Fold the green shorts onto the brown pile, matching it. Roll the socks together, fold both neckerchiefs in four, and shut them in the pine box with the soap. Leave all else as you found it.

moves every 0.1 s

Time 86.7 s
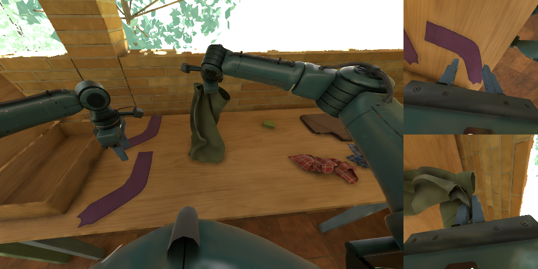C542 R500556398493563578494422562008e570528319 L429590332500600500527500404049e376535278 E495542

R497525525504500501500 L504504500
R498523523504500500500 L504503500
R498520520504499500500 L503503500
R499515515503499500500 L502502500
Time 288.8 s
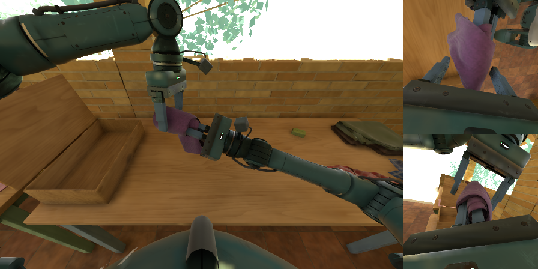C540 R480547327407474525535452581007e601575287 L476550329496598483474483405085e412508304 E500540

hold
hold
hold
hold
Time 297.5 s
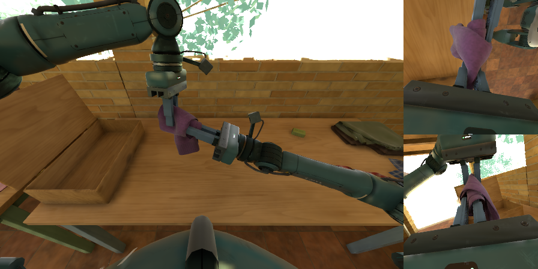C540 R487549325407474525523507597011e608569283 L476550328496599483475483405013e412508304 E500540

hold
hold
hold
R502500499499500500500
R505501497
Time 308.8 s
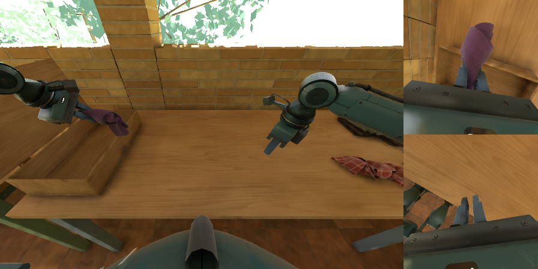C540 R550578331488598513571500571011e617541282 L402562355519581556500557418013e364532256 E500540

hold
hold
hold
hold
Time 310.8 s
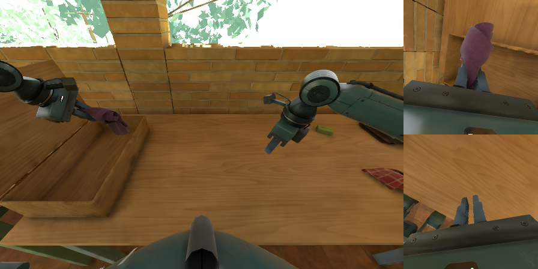C540 R550577331488598513571500571011e617540282 L402561355519581556500557418013e364532256 E500540

hold
L500500500500500500500 E504500
E524498
E553496
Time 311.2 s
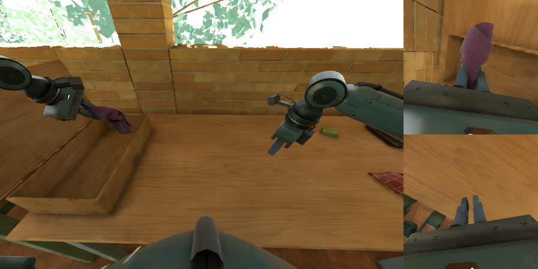C540 R555577328489598513574500567011e620540276 L408561359522581555496557418013e365532263 E503540

E580494
E588493
E575494
hold
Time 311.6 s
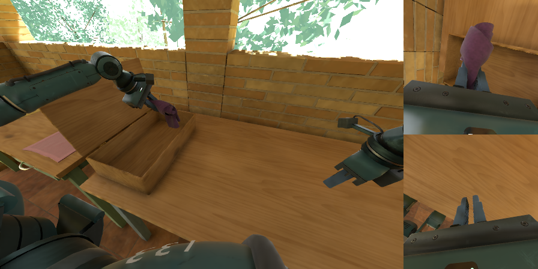C538 R584578303494598516592500538011e627541232 L456561381539581544468557424013e383533304 E522538

hold
hold
hold
hold
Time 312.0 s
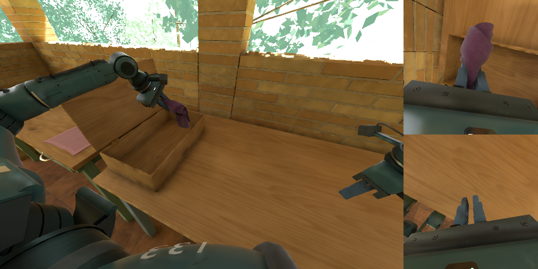C538 R587578298494598516594500534011e627541226 L463561383541581543465557426013e386533309 E525538

hold
hold
hold
hold
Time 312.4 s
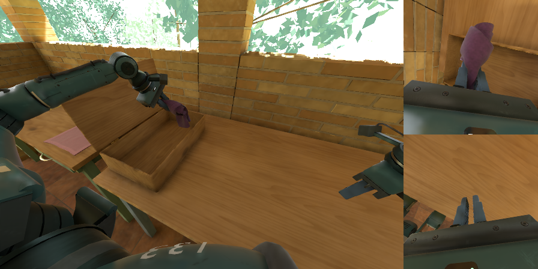C538 R587578298494598517594500534011e627541226 L463561383541581543465557426013e386533309 E525538

hold
hold
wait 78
L496502502501500499500
L492505505503500499500
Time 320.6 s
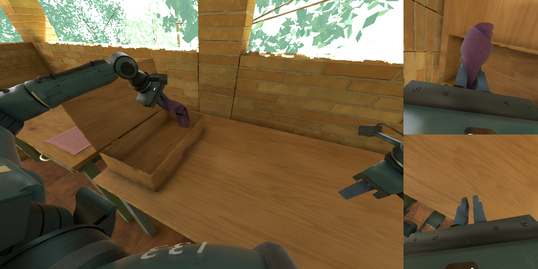C538 R587578298494598517594500534011e627541226 L462562383541581543465557426013e386533309 E525538

L487508509505500498500
L485511511506500497500
L483515513507500497500
L484518514507500497500
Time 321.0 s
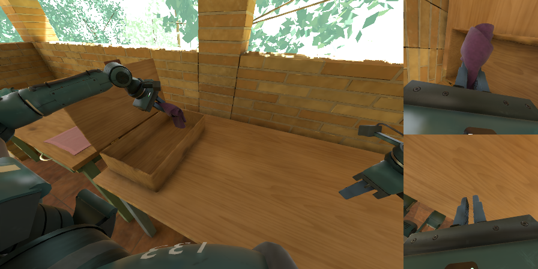C538 R587578298494598517594500534011e627541226 L456567388544575549467564431013e383535305 E525538

L490519513508500496500
L495520510508500496500
L499522509507500497500
L501524510506500497500
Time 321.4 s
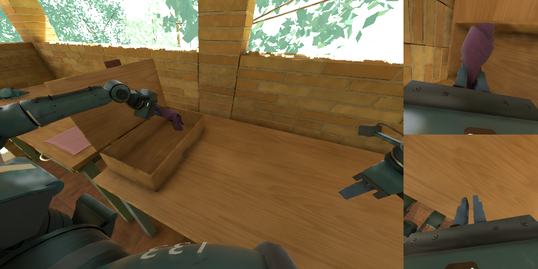C538 R587578298494598517594500534011e627541226 L453575393547568557471573438013e381538302 E525538

L504526511506500497500
L504526512507499497500
L505525513507499497500
L506524513506500497500
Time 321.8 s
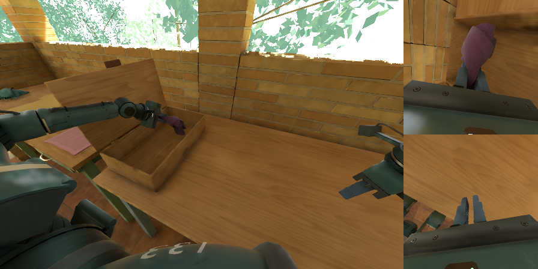C538 R587578298494598517594500534011e627541226 L455587398550560563474579445013e383539305 E525538

L506522514505500497500
L507520515504500498500
L508519517504500499500
L509518520504500499500e517503520
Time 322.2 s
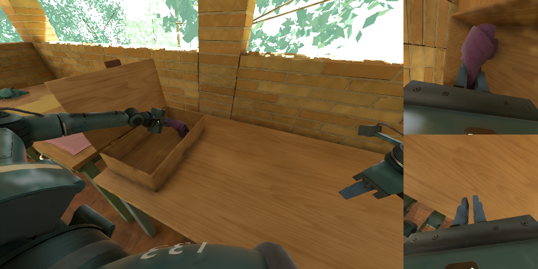C538 R587578298494598517594500534011e627541226 L458596404552555566476583450013e388541311 E525538

L509517522503500498500
L509515523503500498500
L509515522503500499500
L510514523503500499500e519519514
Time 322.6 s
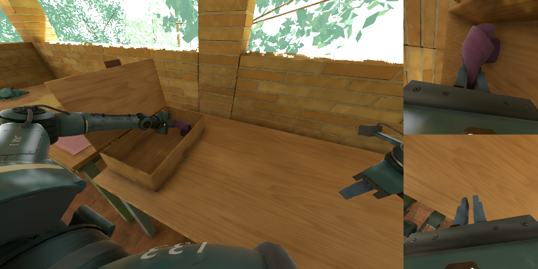C538 R587578298494598517594500534011e627541226 L463603414553551568478586453013e396543319 E525538

L510514524
L509515522
L508512520
L508510517
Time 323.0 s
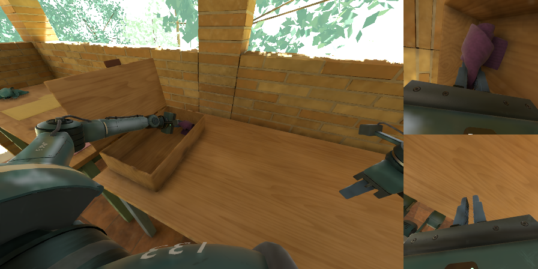C538 R587577298494598517594500534011e627541226 L467608423553549569479586454013e404555323 E525538

L506507513
L504505510
hold
hold
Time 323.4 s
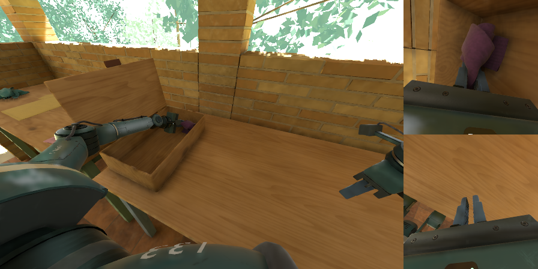C538 R587577298494598517594500534011e627541226 L469611428553549569479586454013e409559325 E525538

hold
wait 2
L501499500
hold
hold
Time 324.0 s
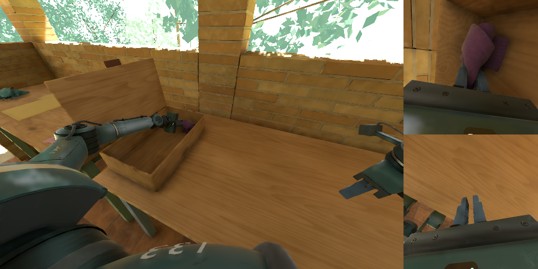C538 R587577298494598516594500534011e627541226 L469610428553549569479586454013e409559325 E525538

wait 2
L501501501
L502503504
L504505508
L505507510
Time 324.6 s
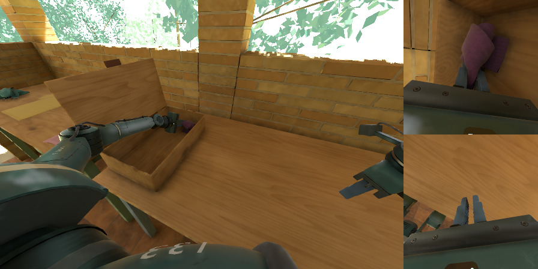C538 R587577298494598517594500534011e627541226 L470612429553549569479586455013e412561326 E525538

L505508511
L505508511
L504506508
L503504505
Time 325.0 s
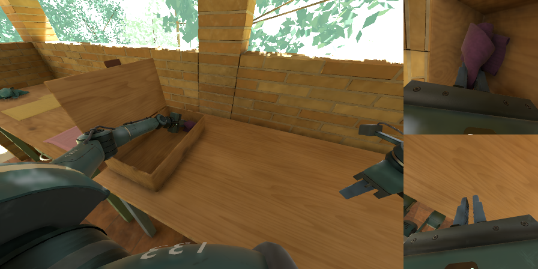C538 R587577298494598516594500534011e627541226 L472615434553549569479586455013e419566328 E525538

L501502503
hold
hold
hold
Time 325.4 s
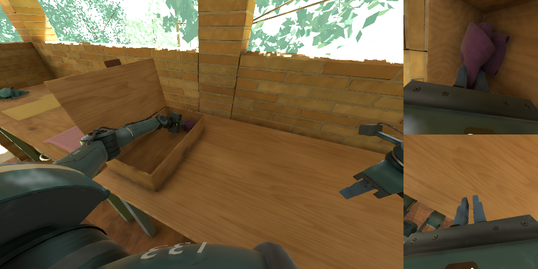C538 R587577298494598517594500534011e627541226 L472615434553549569479587455013e421566328 E525538

L500498500500500500511
L500496501500500500521
L501495501
L500496501500499500516
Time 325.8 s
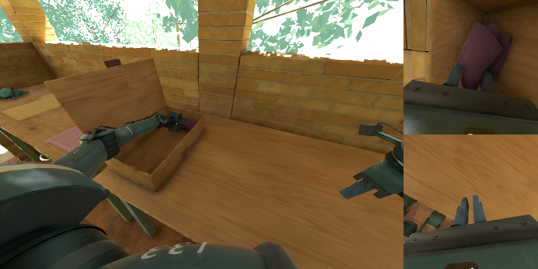C538 R587577298494598517594500534011e627541226 L472614435553549569479586454038e420565328 E525538

L500496501
L500496501
hold
hold
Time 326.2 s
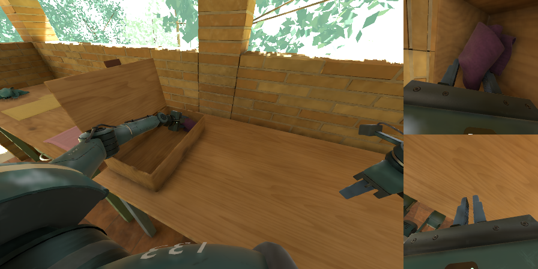C538 R587577298494598517594500534011e627541226 L472613435553549569479586454045e420564329 E525538

hold
L495499499
L490499499500501500508
L485497498
L482496496500500500511
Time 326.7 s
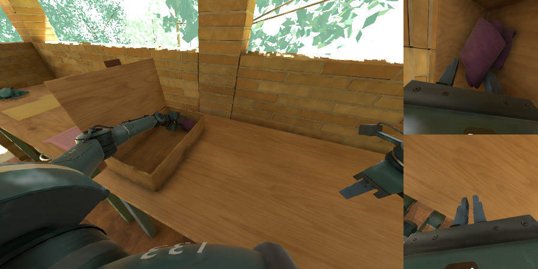C538 R587577298494598516594500534011e627541226 L469612435553549569479586454053e418565328 E525538

L483494492499500501500e481489494
L487492487497500501500
L490488482495500502500
L491486479493500503500
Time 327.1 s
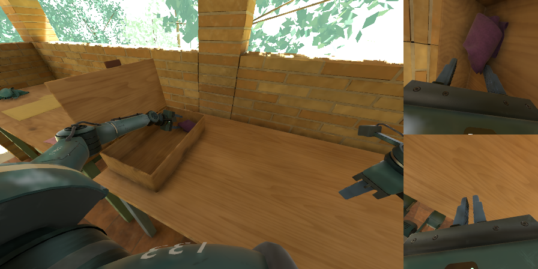C538 R587578298494598516594500534011e627541226 L463609429552553567477584451056e408559325 E525538

L491484479493500503500
L492484480493500503500
L494484481492500504500
L496483482491500504500
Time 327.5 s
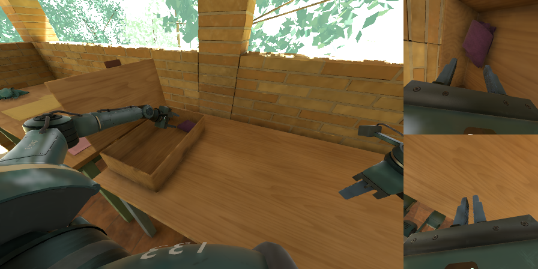C538 R587578298494598516594500534011e627541226 L459602420549563561473577442056e400549322 E525538

L498483482491500504500
L499482482491500503500e493483497
L500481482491500503500e495485498
L501480483492500504500
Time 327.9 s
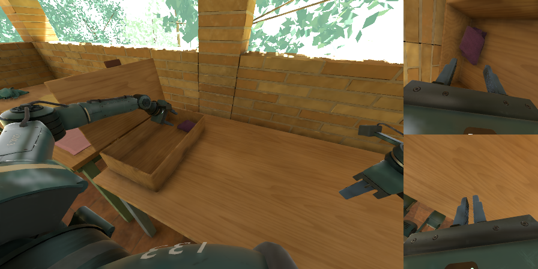C538 R587578298494598516594500534011e627541226 L458594413545573552469567433056e396542320 E525538

L502482484493500504500
L503484487493500503500
L503487491494500502500
L503491494496501501500
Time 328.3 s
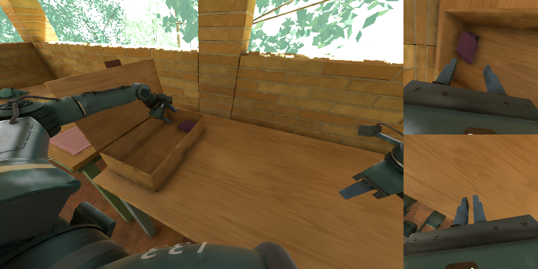C538 R587578298494598517594500534011e627541226 L459587407541580545466559426056e396539319 E525538

L501495497
hold
L500500500
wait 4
L500501500
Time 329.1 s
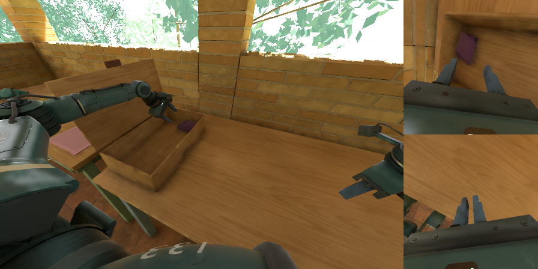C538 R587578298494598517594500534011e627541226 L460586406541580543466558426056e396539319 E525538

hold
hold
hold
E493500
E474501
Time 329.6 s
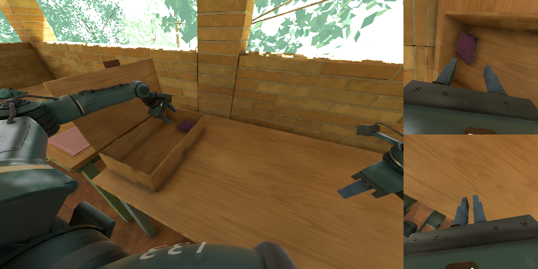C538 R586578300494598516593500536011e627541228 L457586405541580544467558425056e395539318 E524538

E445502
E413502
E384503
E361503
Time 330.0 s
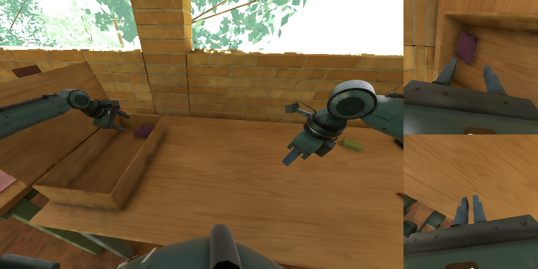C539 R555578328489598513574500567011e620541276 L396586379522580555496558418056e370539275 E503539

E347504
E343504
E349504
E365503
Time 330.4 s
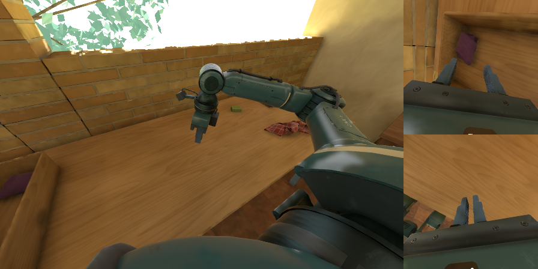C540 R484577344483598503517500599011e567541343 L327586287483580557547558433056e371538188 E465540

E390503
E422502
E456501
hold
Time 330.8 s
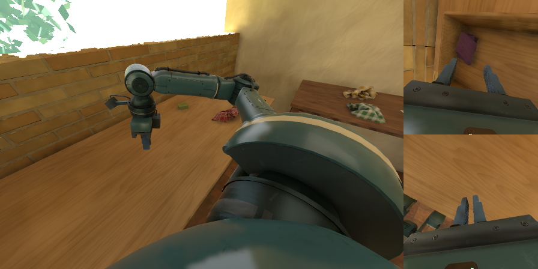C540 R448577334483598498484500599011e527540360 L319586229465580549566558452056e392538150 E446540

hold
hold
hold
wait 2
L507498502499498499500
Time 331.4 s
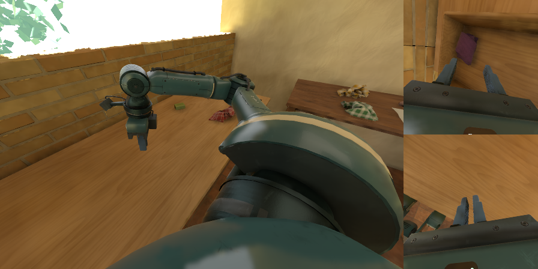C540 R447577333483598497483500598011e525540360 L319586226465580548567558453056e393538149 E445540

L515495504498496497500
L525491506497495495500
L532489508496494493497
L539488510495492491500
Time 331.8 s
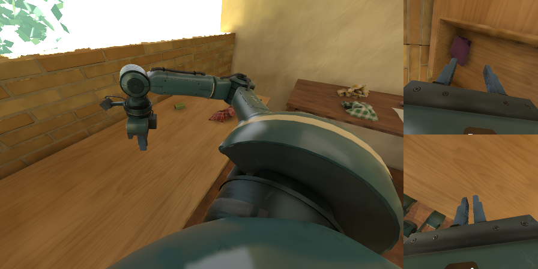C540 R447577333483598497483500598011e525540360 L328583229467584542574551456053e394536147 E445540

L544488512495490490500
L546489513495490490500
L545491513495490489497e496490508
L544494513495490489500
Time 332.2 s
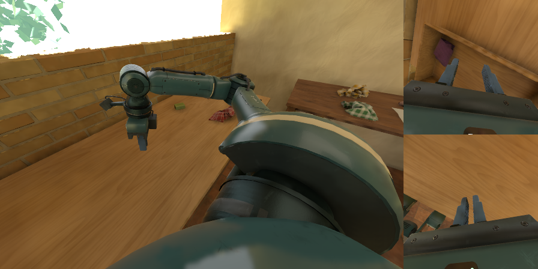C540 R447577333483598497483500598011e525540360 L348578234475591531586536465050e393533149 E445540

L543496513495490489500
L543499513496489489500
L542500513497488488500
L541501514498487488500
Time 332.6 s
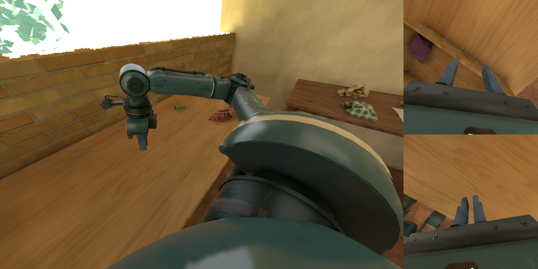C540 R447577333483598497483500598011e525540360 L366577239485596522596520478050e390531154 E445540

L540501514498487489500
L536501513498488490500
L530500512499490491500e495495514
L523500509499493493500e497494509
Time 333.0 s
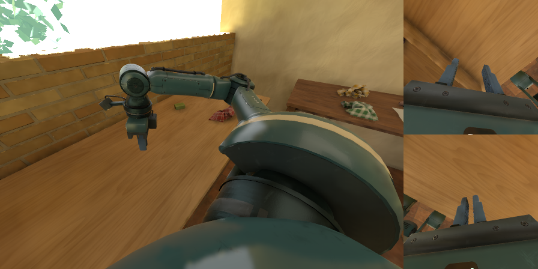C540 R447577333483598497483500598011e525540360 L381577245496598518600505495050e388529160 E445540

L515500506499495495500
L507500503500497497500
hold
hold
